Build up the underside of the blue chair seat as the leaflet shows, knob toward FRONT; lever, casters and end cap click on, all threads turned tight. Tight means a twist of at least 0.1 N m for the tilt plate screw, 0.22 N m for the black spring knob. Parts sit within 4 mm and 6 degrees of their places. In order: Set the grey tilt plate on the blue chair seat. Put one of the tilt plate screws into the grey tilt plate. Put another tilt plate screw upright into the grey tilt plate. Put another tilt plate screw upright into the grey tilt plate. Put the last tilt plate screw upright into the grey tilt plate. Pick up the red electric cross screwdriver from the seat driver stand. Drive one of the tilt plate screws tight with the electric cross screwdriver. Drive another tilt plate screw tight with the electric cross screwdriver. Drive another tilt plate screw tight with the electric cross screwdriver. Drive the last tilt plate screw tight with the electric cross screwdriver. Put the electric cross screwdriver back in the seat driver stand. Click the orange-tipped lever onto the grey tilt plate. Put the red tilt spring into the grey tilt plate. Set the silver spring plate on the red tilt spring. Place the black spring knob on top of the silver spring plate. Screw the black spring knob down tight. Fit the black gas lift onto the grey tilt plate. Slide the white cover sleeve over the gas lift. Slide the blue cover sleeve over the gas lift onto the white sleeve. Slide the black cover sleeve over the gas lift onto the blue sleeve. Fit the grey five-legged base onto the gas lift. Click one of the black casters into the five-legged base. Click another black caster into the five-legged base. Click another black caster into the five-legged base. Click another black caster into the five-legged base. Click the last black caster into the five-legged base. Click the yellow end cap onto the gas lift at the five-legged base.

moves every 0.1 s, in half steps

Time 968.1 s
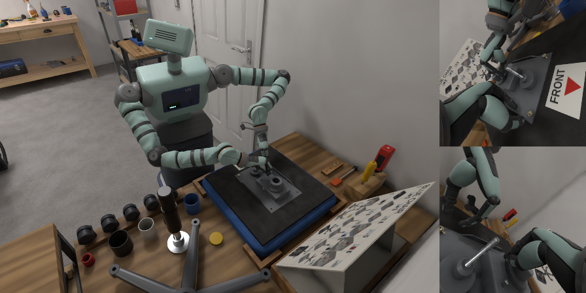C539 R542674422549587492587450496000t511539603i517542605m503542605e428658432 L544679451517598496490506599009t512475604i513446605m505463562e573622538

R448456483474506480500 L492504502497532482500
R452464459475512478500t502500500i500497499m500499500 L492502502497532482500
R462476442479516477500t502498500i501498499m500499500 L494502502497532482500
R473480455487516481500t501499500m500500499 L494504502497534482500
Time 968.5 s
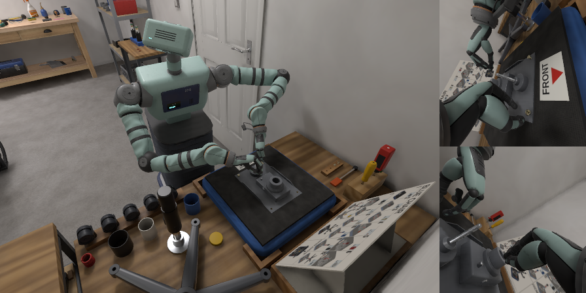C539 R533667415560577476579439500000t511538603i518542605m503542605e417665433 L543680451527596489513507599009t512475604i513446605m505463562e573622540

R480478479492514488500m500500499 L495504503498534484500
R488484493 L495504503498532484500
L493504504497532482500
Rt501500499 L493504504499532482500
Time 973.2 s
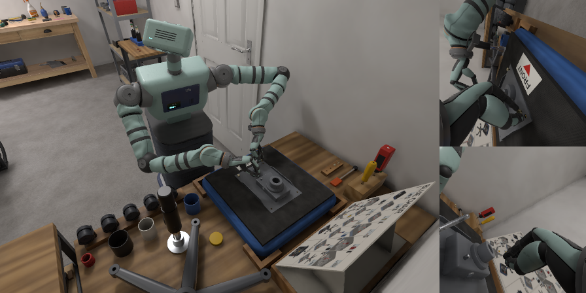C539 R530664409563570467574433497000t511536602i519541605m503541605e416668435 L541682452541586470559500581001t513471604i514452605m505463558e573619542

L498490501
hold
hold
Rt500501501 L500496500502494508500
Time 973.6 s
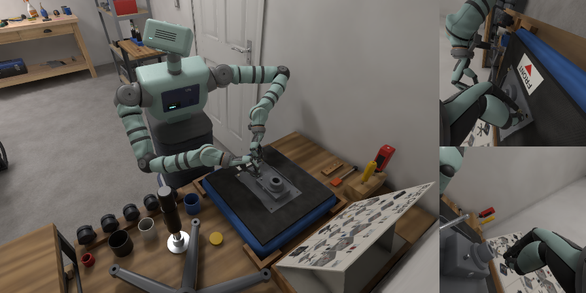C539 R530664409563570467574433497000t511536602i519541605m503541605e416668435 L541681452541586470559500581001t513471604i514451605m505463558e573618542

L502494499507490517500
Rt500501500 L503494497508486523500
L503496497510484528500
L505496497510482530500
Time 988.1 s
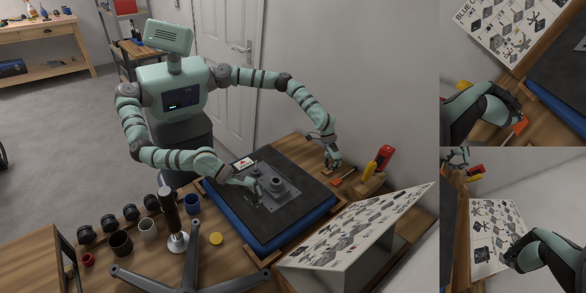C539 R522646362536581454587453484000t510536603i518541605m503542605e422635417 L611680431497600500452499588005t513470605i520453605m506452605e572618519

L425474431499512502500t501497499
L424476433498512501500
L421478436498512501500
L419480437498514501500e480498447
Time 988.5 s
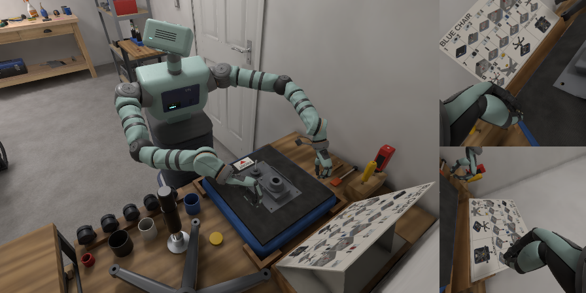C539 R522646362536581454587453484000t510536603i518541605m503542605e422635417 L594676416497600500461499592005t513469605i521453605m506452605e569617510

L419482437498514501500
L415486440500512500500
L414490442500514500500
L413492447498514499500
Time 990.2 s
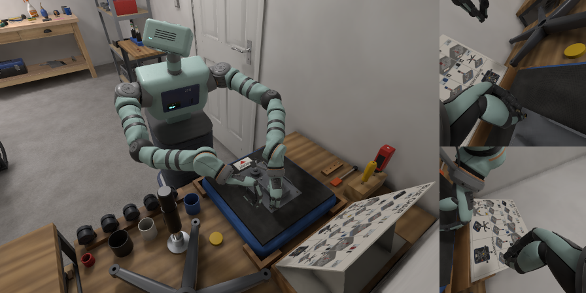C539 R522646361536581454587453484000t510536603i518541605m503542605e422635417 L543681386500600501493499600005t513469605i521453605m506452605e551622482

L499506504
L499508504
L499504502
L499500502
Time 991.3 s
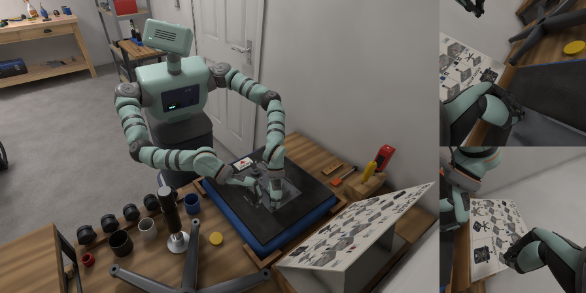C539 R522646361536581454587453484000t510536603i518541605m503542605e422635417 L543683387500600501493500600005t513469605i521453605m506452605e551623482

hold
hold
Lt499497499m500502499
L497496503
L497498503
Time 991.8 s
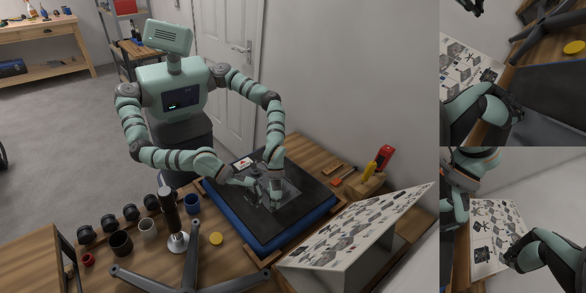C539 R522646361536581454587453484000t510536603i518541605m503542605e422635417 L543683387500600501493499600004t513469604i521453605m506452605e551623482

L497500503
L499502502
L499502502
L499502502
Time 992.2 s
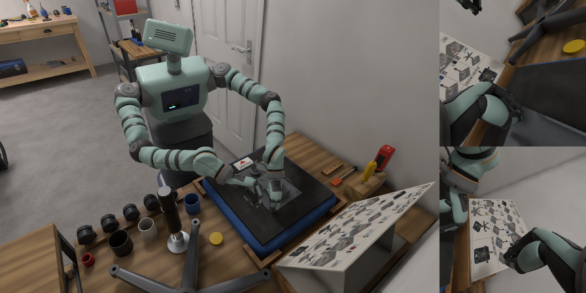C539 R522646361536581454587453484000t510536603i518541605m503542605e422635417 L543685387500600501493499600004t513469604i521453605m506452605e550624482

hold
L497500505
hold
L499498502
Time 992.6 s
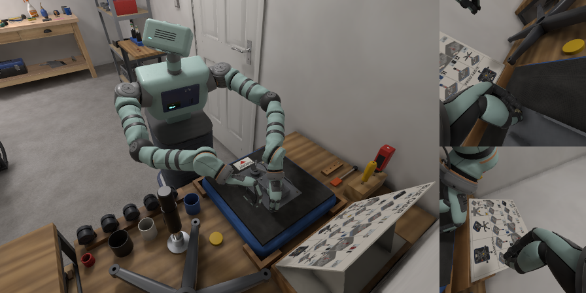C539 R522646362536581454587453484000t510536603i518541605m503542605e422635417 L543685387500600500493500600004t512469604i521453605m506452605e551624482

hold
hold
L499498502
L497500503
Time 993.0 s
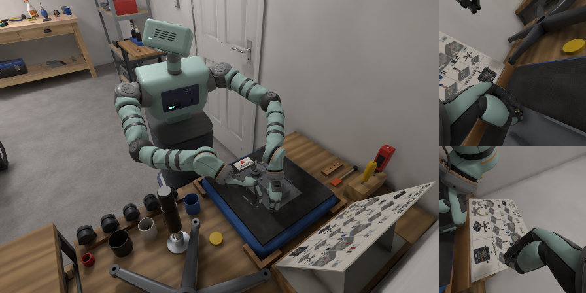C539 R522646362536581454587453484000t510536603i518541605m503542605e422635417 L543685387500600501493499600004t512469604i521453605m506452605e550624482

L497502503
L499502502t501497499m500501500
hold
hold
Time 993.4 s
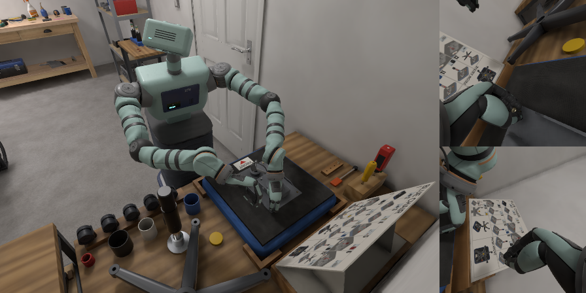C539 R522646362536581454587453484000t510536603i518541605m503542605e422635417 L543686387500600500493500600002t513467604i520454605m506453605e550625482

hold
L497496503
hold
hold
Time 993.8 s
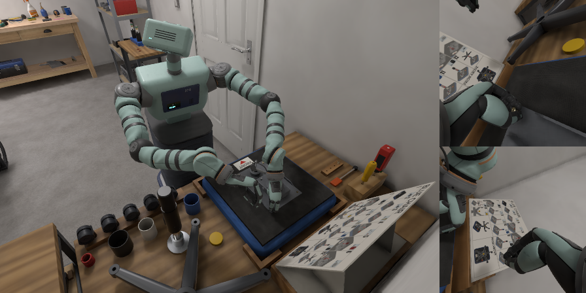C539 R522646361536581454587453484000t510536603i518541605m503542605e422635417 L543686387500600501493499600001t513467603i520454605m506453605e550625482

hold
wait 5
Rt499500500 L498496501
hold
L499496502
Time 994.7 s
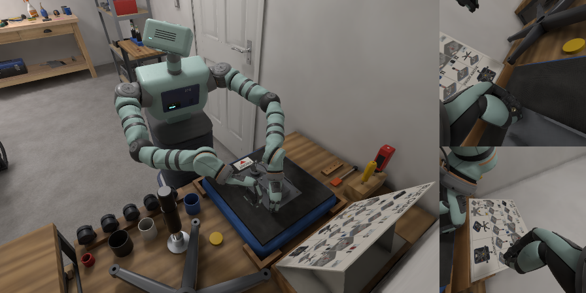C539 R522646362536581454587453484000t510536603i518541605m503542605e422635417 L543686386500600501493499600001t513467603i520454605m506453605e550625481

hold
hold
hold
L499496504
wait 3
Rt500501500
Lt500503500i500498500m500498500
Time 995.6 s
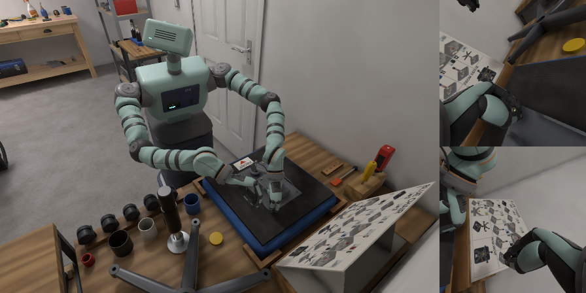C539 R522646361536581454587453484000t510536603i518541605m503542605e422635417 L543686387500600501493499600001t513467603i520454605m506453605e550625482

Lt500505501i500495500m500496500
Lt500506501i500494500m500496500
Lt500504501
hold
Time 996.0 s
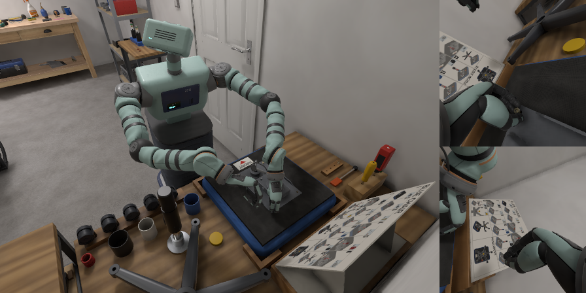C539 R522646361536581454587453484000t510536603i518541605m503542605e422635417 L543686387500600501493499600011t513472604i520449605m506449605e550625482

hold
Lt500501500
hold
hold
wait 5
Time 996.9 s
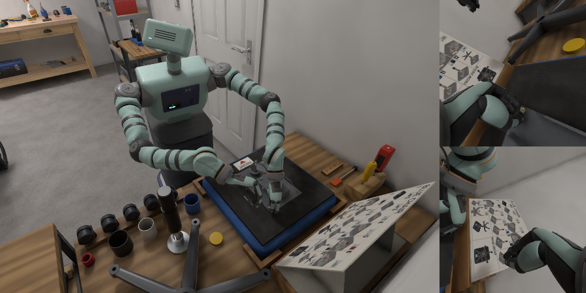C539 R522646362536581454587453484000t510536603i518541605m503542605e422635417 L543686387500600501493499600012t513473604i520448605m506449605e550625482

L499490502t499501500
L499482502
L497468503
L497458503t500499500
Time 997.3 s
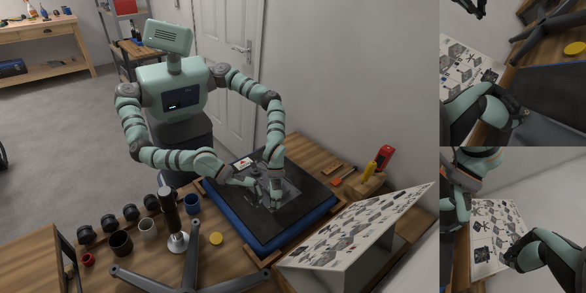C539 R522646361536581454587453484000t510536603i518541605m503542605e422635417 L543681386500600500493500600013t512474604i520448605m506449605e551623482

L499462502
L497472503
L497484503
hold
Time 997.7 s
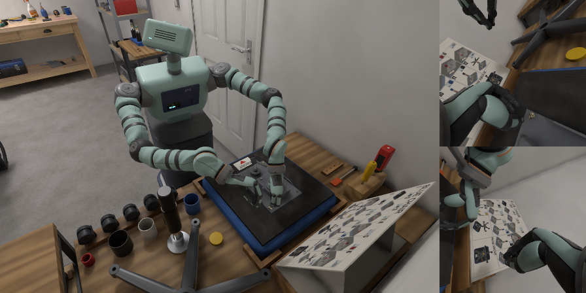C539 R522646361536581454587453484000t510536603i518541605m503542605e422635417 L543677386500600500493500600012t512473604i520448605m506449605e552620482

hold
Lt500501500i500498501
Lt500509502i499489503m499505497
Lt500522502i497476502m498515480
Lt500531500i494470499m499515467
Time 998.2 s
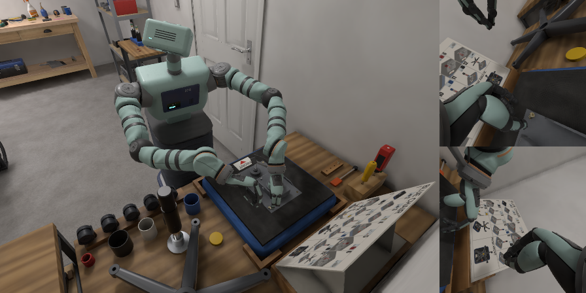C539 R522646362536581454587453484000t510536603i518541605m503542605e422635417 L543677387500600500493500600023t512482606i519436608m505456598e552620482

L499496502t500529497i494475496m500507466
Lm501500479
Li498495498m501499491
Lm501500497
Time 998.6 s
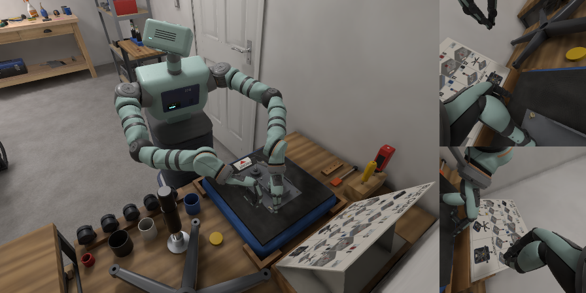C539 R522646361536581454587453484000t510536603i518541605m503542605e422635417 L543677386500600501493499600059t512510604i513412604m505464564e552620482

Lt501501500
L497496503499502496500t500495501i499505501m500500499
L495496503499504488500t500489501i499510500
L493496504497508480500t500487501i500511500
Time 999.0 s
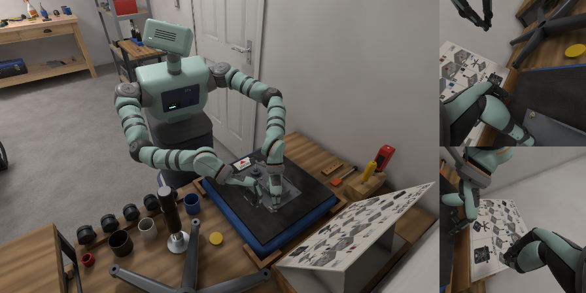C539 R522646361536581454587453484000t510536603i518541605m503542605e422635417 L543677387507600500496501600047t512503605i512422606m505464563e552620482

L491498505497512474500t500489500e494490493
L491498505496512470500t500491499i500508499
L488496503496512470500t500490500i500511500
L488496503496514470500t500489500i500512500
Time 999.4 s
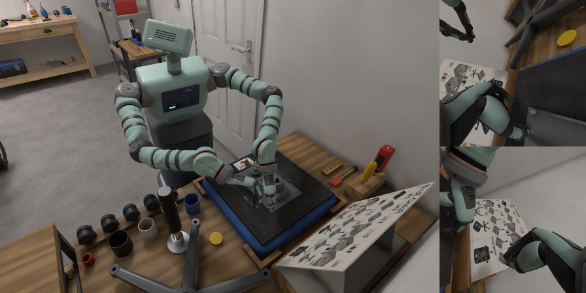C539 R522646361536581454587453484000t510536603i518541605m503542605e422635417 L542677387528596495506503600029t512490605i513434605m505464563e551617482

L491498505496514470500t500490500i500512500
L491500505498514469500t500491500i500505500
L491500505498512469500t500491500i500505500
L491500505497512472500t500499499i500504499
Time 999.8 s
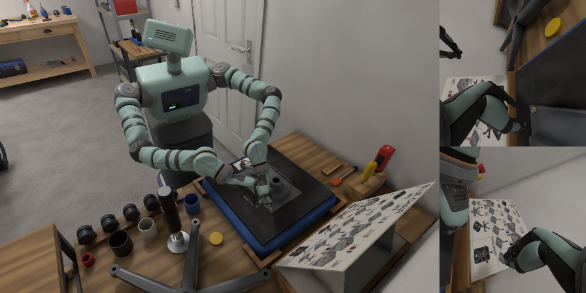C539 R522646361536581454587453484000t510536603i518541605m503542605e422635417 L541677387549587489517503599014t513479605i513443605m505464562e551617481

L491500505497514472500t501495498i501510498m500500498
L491500505497512472500t500499500i500499500m500499500
L493502504498510476500t500496500i500501500
L495504503500506484500t500493499i500505499m500500498
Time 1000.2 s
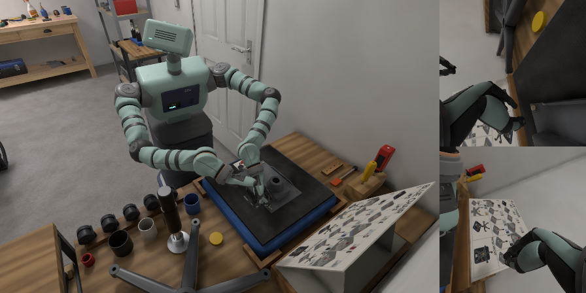C539 R522646361536581454587453484000t510536603i518541605m503542605e422635417 L540678387563575483526500597009t513476604i513446605m505463562e550618480

L497506503t500501500i500498500m500500501
L499508502499502498500t500498500i500502500m500501500
L499508502t500503501i500496501m500500501
L499508502
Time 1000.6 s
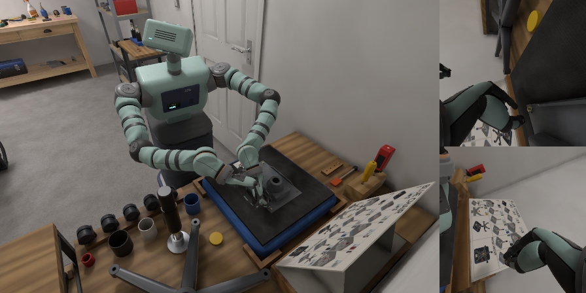C539 R522646361536581454587453484000t510536603i518541605m503542605e422635417 L540680387565574482527500596008t513475604i513447605m505464562e549620480

L499508502
L499508502i499499500
L499508502
L499506502
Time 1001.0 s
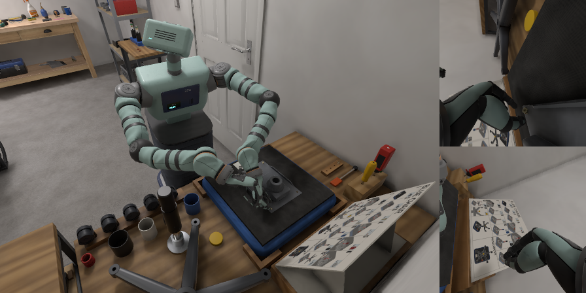C539 R522646361536581454587453484000t510536603i518541605m503542605e422635417 L540683387564574482527500596010t513477604i513445605m505463562e549621480

L499504502
hold
hold
hold
L501502502e492500494
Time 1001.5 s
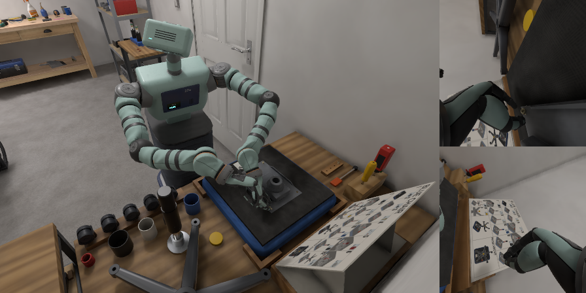C539 R522646361536581454587453484000t510536603i518541605m503542605e422635417 L540683387564574482527500596010t513477604i513445605m505463562e549622480

L501508502500498500500
L499506502
L499506502
hold
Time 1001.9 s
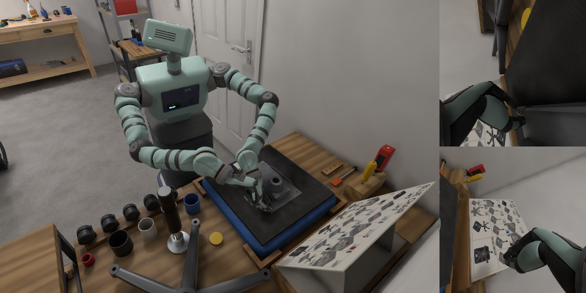C539 R522646361536581454587453484000t510536603i518541605m503542605e422635417 L540686387565574483526500597010t513477604i513445605m505463562e548623479

L499498502
L499498502
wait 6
Lt500495500i500504500
hold
Lt500495500i500504500
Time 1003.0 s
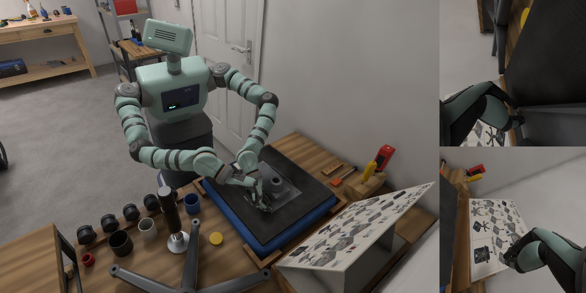C539 R522646362536581454587453484000t510536603i518541605m503542605e422635417 L540686387565574483526500597006t512474604i513448605m505463562e548623479

Lt501495500i501504500
Lt501495500i501504500
Lt501495500i500499500
Lt501498499i500503499
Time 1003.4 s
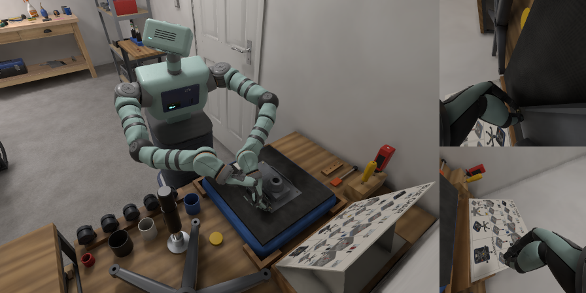C539 R522646362536581454587453484000t510536603i518541605m503542605e422635417 L540686387565574483526500597001t512470605i513449606m505463562e548623479

Lt501497499i500504499m500500498
Li501505499
Lm500500497
L501498502
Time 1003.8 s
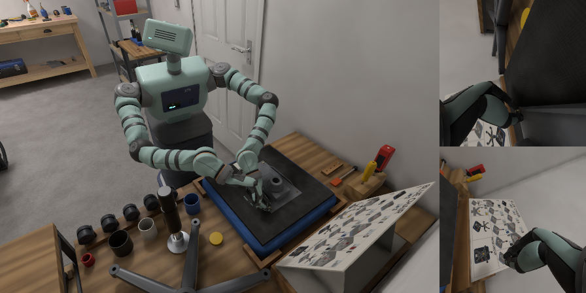C539 R522646361536581454587453484000t510536603i518541605m503542605e422635417 L540686387565574483526500597001t512470605i513450605m505463560e548623479

Lt500496499
hold
L501496502502500506500
L502494501502500516500
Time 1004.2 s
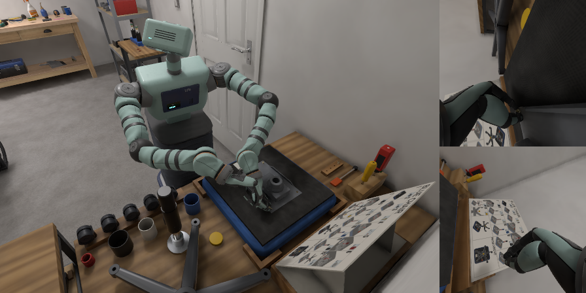C539 R522646361536581454587453484000t510536603i518541605m503542605e422635417 L540686387563576483526500597000t512470605i514450606m505463559e548623479

L504494501504500522500
L506492500505500526500
L506492500505500526500
L504492501505500526500
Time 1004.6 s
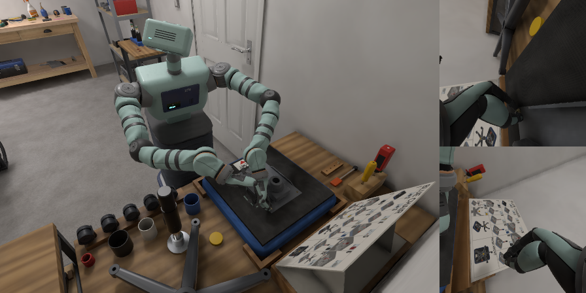C539 R522646362536581454587453484000t510536603i518541605m503542605e422635417 L541686387550585485526501597000t512470605i514450605m505463559e550621481

L506492500505500526500
L504492501505500526500
L504492501504500524500
L504494501504500524500
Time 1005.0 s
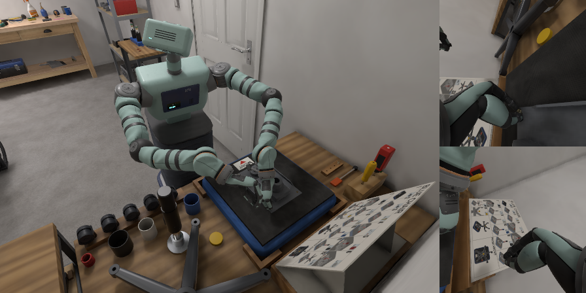C539 R522646361536581454587453484000t510536603i518541605m503542605e422635417 L542685387530595489525503597000t512470605i514451605m505463559e551620482

L504494501505500526500
L504494501505500526500
L505496503505500526500
L505496503505500526500t502497499m500500499
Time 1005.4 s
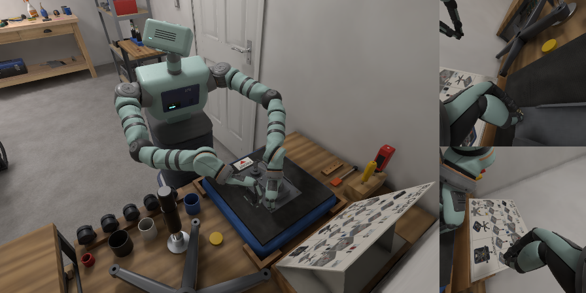C539 R522646361536581454587453484000t510536603i518541605m503542605e422635417 L543685386511599493525504597000t512470605i514451605m505463559e552622483

L504496501504500524500
L502496501504500524500
L502496501505500526500
L504496501507500525500
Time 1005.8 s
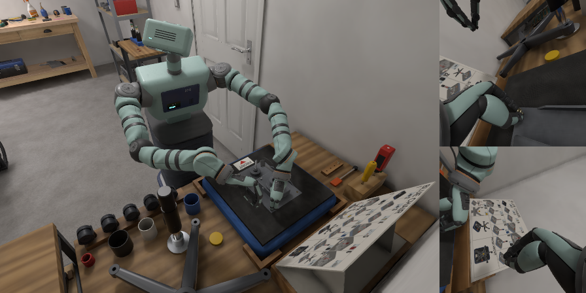C539 R522646361536581454587453484000t510536603i518541605m503542605e422635417 L543684386492600496524506597000t513470604i514451605m505463558e550627482

L503498503505500517500
L499498504500500508500
hold
hold
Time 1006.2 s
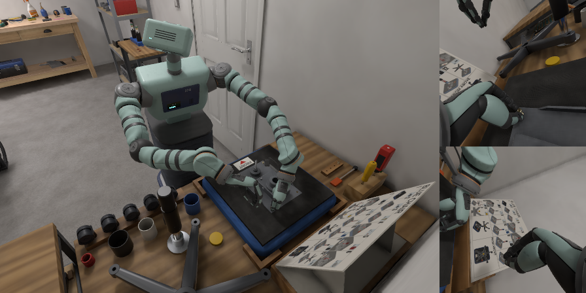C539 R522646361536581454587453484000t510536603i518541605m503542605e422635417 L544685386483599498524506597000t513470604i514451605m505463558e547629480

hold
hold
L495494505
hold
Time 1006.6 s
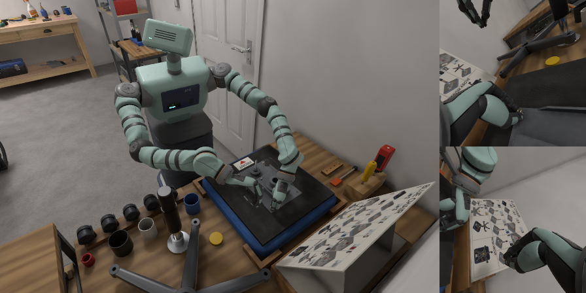C539 R522646361536581454587453484000t510536603i518541605m503542605e422635417 L544685386483599498523506597000t513470604i514451605m505463558e548629481

Lt499496499
hold
hold
hold
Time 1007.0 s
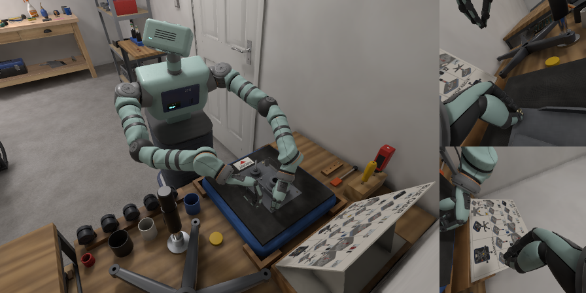C539 R522646361536581454587453484000t510536603i518541605m503542605e422635417 L544685386483599498523506597000t512470604i514451605m505463558e548629481

hold
hold
Lt500498500i500502500
Lt501500500i500501500
